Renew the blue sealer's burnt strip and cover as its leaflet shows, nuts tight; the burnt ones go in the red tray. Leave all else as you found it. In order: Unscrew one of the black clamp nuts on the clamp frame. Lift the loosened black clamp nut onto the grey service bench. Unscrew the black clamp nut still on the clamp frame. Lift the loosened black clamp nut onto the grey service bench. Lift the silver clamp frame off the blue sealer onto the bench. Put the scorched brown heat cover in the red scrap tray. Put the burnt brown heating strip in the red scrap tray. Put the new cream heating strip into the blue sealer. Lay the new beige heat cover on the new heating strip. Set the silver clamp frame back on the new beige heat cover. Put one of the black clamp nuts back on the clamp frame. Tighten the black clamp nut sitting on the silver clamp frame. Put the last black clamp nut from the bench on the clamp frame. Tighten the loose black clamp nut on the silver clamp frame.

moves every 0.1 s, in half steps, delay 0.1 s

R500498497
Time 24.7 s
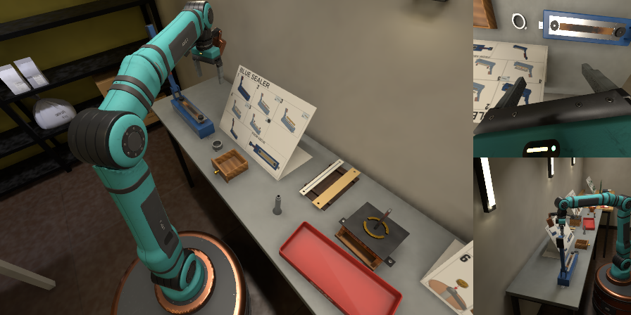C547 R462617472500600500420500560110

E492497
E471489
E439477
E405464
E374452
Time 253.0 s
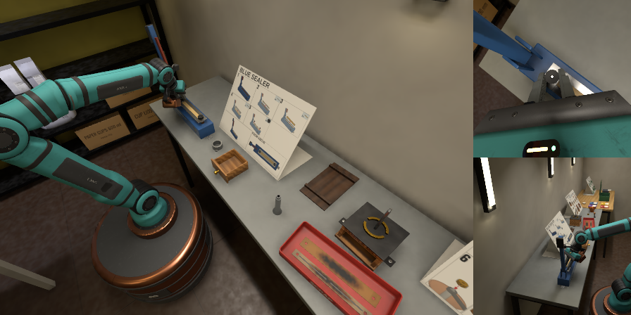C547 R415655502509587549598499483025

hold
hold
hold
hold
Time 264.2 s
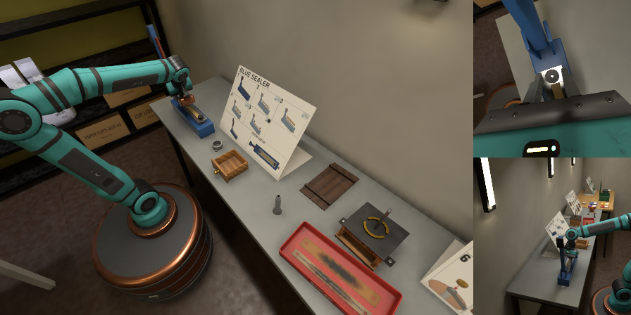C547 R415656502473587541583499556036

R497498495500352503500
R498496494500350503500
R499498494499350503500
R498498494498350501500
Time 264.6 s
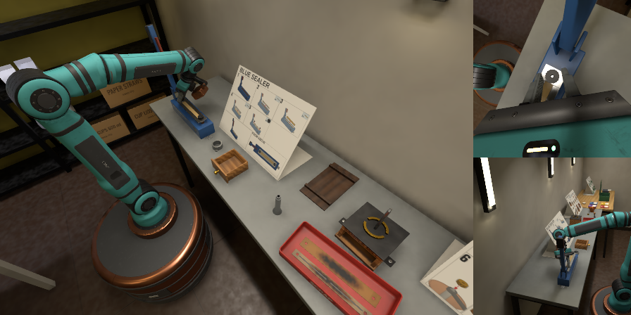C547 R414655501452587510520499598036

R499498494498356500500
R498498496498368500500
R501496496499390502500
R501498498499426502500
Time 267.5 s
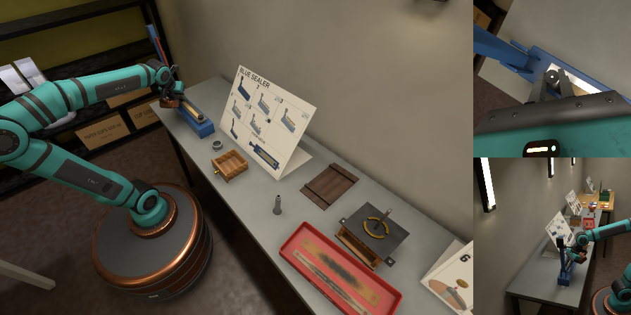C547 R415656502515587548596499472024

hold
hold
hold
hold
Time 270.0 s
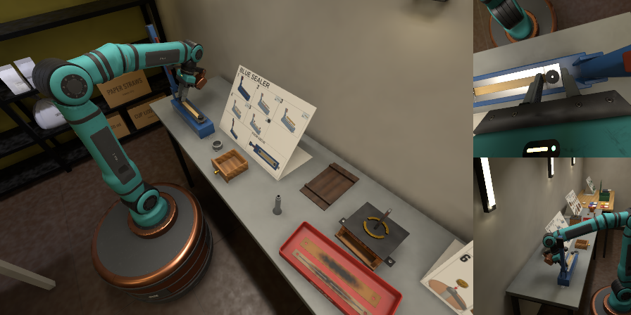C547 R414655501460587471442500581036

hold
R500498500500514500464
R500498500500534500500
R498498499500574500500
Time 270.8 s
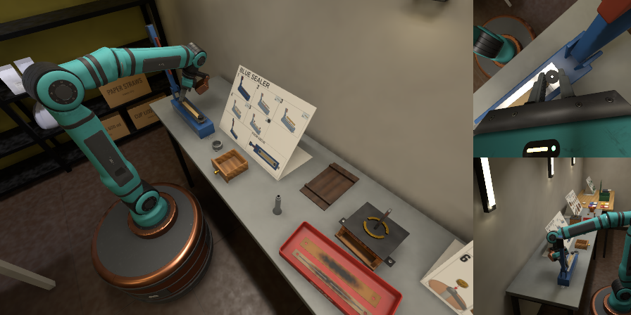C547 R414655501450587499497500600024

R502500502500660500500
R502500501500656500500
R503498501500650500500
R503498500498638501500
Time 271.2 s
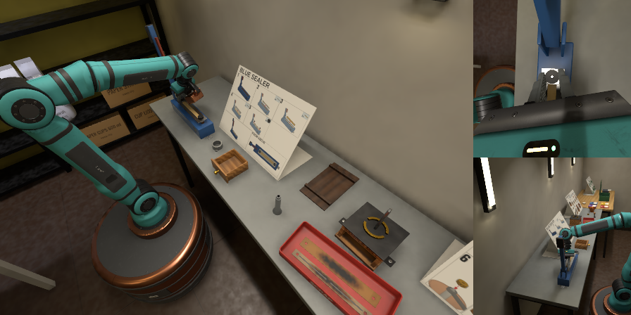C547 R414656502466587536572499569024

R504498498499626502500
R504498497501616503500
R503496497502608501500
R502496498502598500500
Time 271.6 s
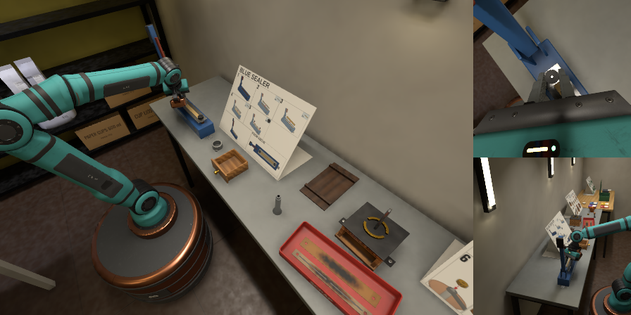C547 R415656502496587549600499510025

R502494498504590502500
R500494500504566502500
hold
hold
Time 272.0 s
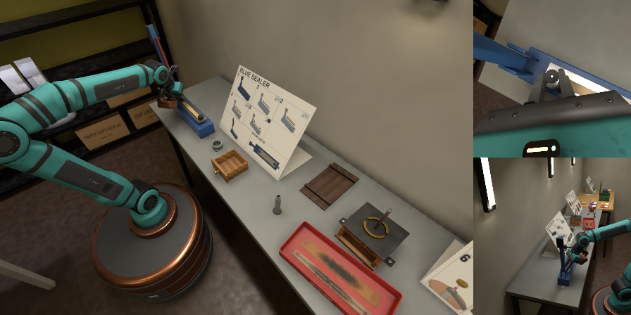C547 R415656502517587547594500466025

hold
hold
hold
R499494498500490500512
R499494498500474500500
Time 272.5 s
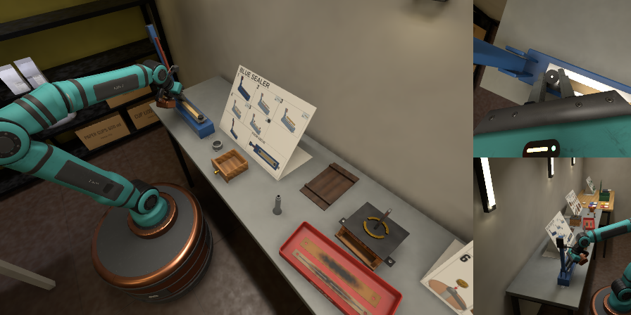C547 R415656502518587546593500463024

R499496498500450500500
R497500499500430500500
R498500499500416500500
R496500499500404500500
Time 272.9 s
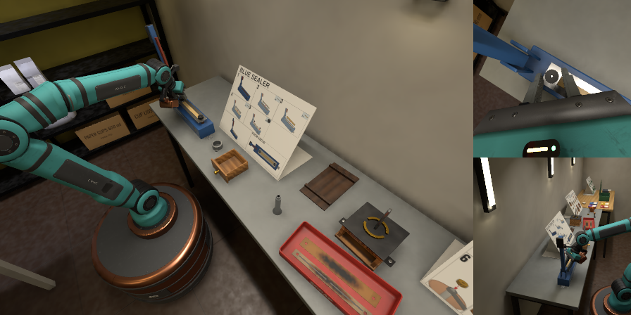C547 R415655502509587549598500482036

R496498498502394500500
R496498500502390500500
R498498498502392500500
R498496499502410501500
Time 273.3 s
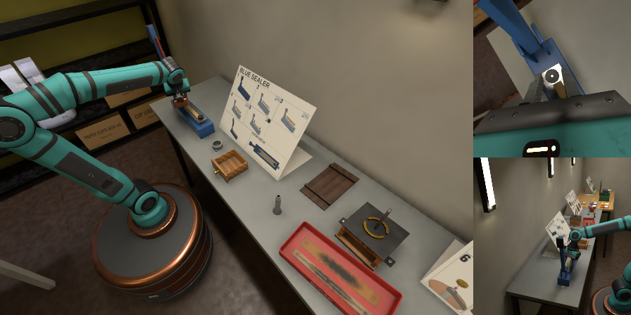C547 R415656502483587546594500534036

R499498497502442501500
hold
hold
hold
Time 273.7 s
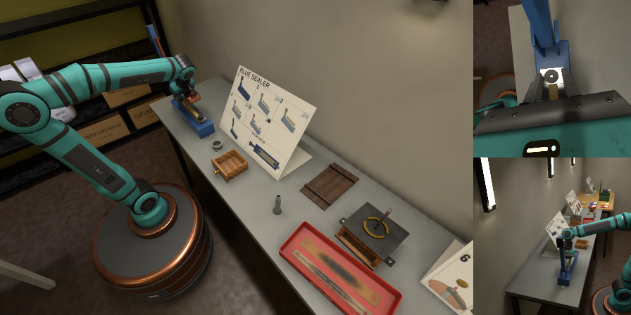C547 R415656502467587538575500566036

R499498499
hold
R499498499500506500464
R499498499500518500500
R499498501499544499500
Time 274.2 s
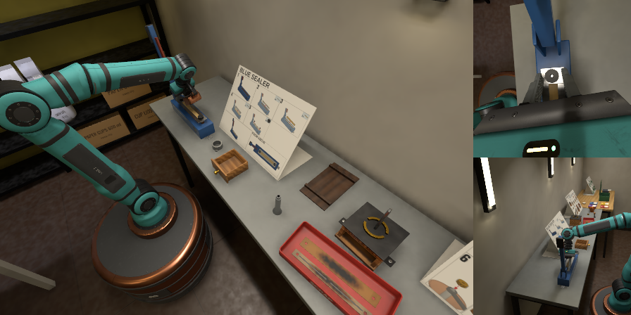C547 R415656502466586537574500568032

R500498500498580499500
R502498501500604500500
R503496499502614501500
R503496499502612501500
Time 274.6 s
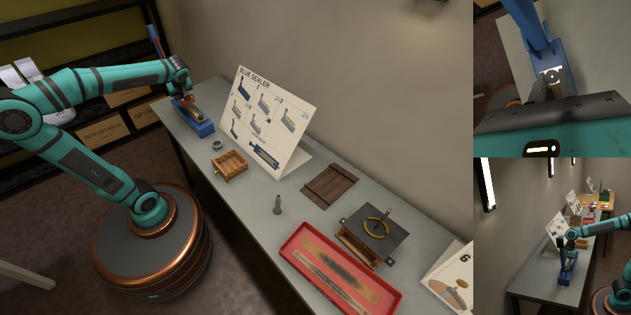C547 R415656502480587545591500542025

R503496497502604501500
R502494496502596502500
R502494498502582502500
R500494498502556502500
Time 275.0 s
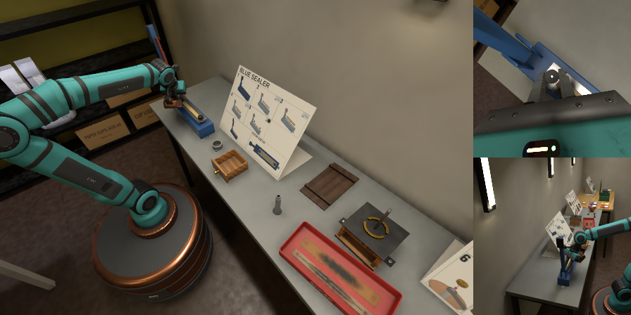C547 R415656502508587549599499487025

R499494498502530501500
hold
R499494498502504499500
hold
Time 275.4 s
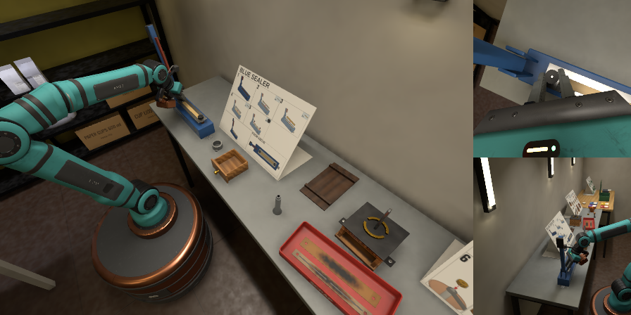C547 R415656502518587546593500463024

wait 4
R499492496
hold
hold
R499492496500500500526
hold
hold
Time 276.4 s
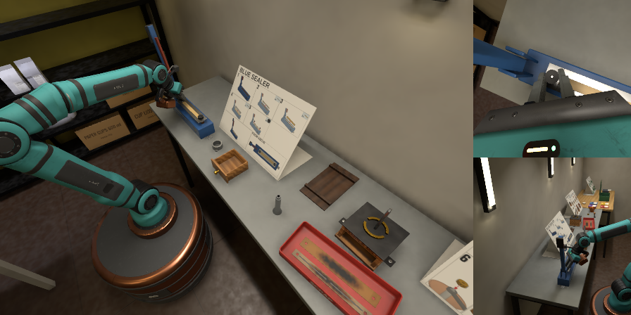C547 R415656502519587546593500463031

hold
R498492494
R493472483
R495448465498494501500
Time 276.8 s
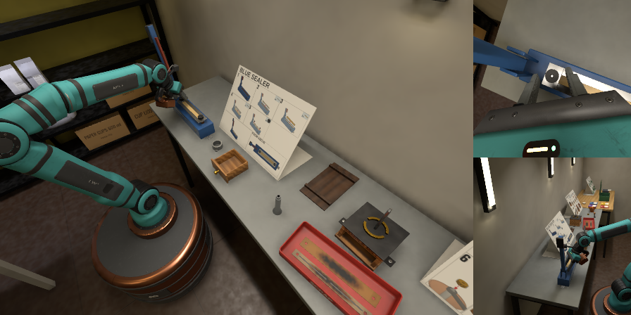C547 R415655502518587546593500463050

R508422439490478502500
R530410417478460504500
R554410403468440505500
R571418397460424506500
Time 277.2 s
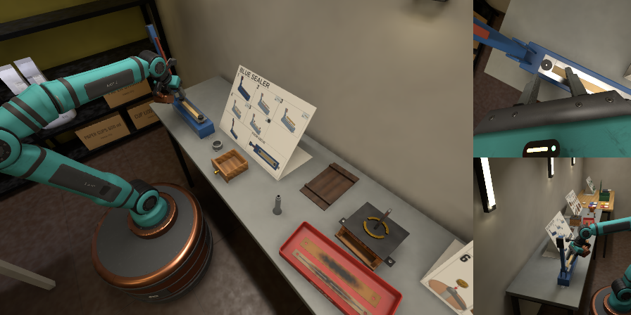C547 R416646495514589544596500470050

R584426393453414502500
R593430388451408498500
R596432388450410492500
R590436392455414488500
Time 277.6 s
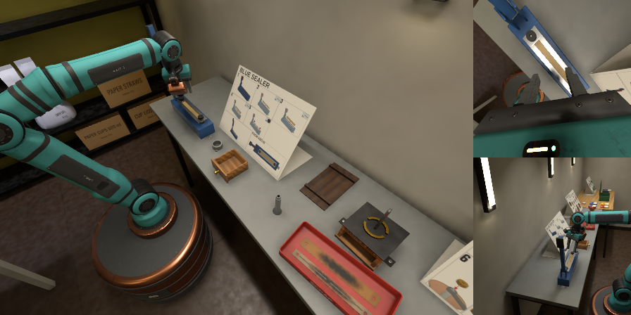C547 R430632477497597523598499518050

R574446409462428486500
R556458429471446487500
R535472457482466491500
hold
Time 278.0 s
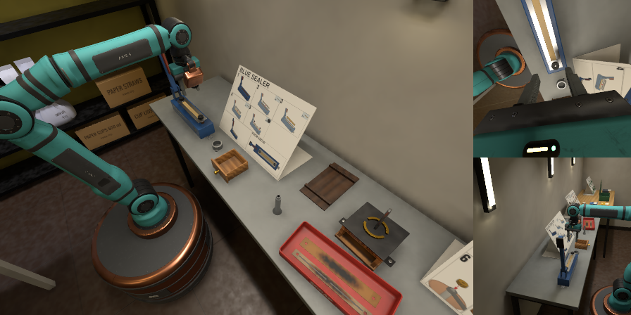C547 R441625463499600503585499553050

hold
hold
R499498497498500499500
hold
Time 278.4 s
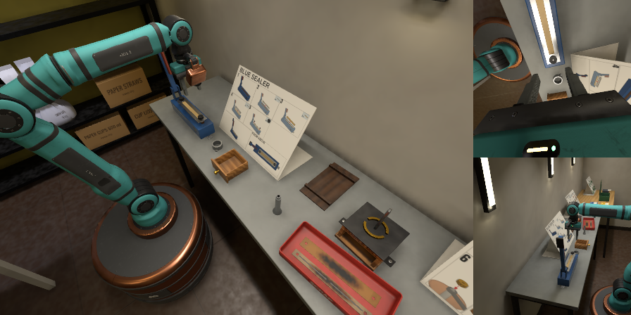C547 R442623462500600500582500557050

hold
hold
hold
hold
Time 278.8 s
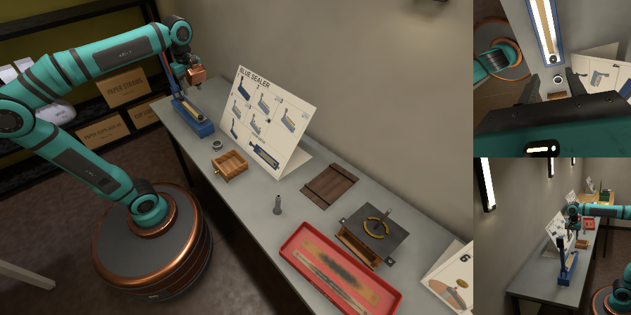C547 R443623462500600500582500557050

hold
hold
hold
hold
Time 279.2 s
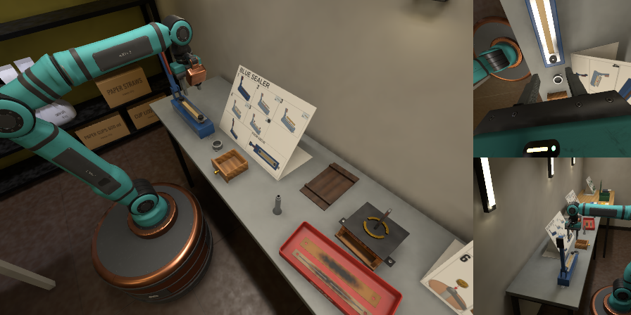C547 R443623462500600500582500557050

done
